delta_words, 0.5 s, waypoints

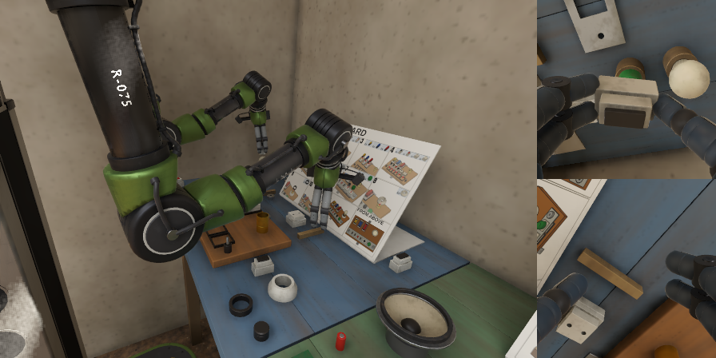R 143 333 610, 0 100 0, -33 -1 -94, 57, tips 0 -38 145, 12 36 147, -12 36 147. L -18 268 1019, 12 99 1, -12 0 99, 38, tips 0 27 144, 12 -28 146, -12 -28 146. Base. Camera 1226, 1 36 93, 100 -3 0

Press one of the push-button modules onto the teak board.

R right 0 open 1t500500500i500500500m500500500 L left 92 near 145 tipnear 1 cw 37 close 15t500472489i500525492m500525492 B500500500
